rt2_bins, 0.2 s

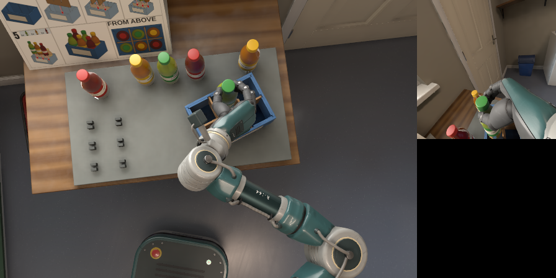R 660 -71 272, 70 31 -64, 40 -91 0, 21, tips 16 29 124, 23 64 125, 7 65 125, -10 43 56, -22 42 51. Base. Camera 451 -65 1155, 10 2 -99, 16 -99 0

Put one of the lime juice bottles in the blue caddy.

0 128 128 115 128 128 128 239 128 128 128 128 128 128 128 128 128 128 128 128 128 128 128 128 128 128
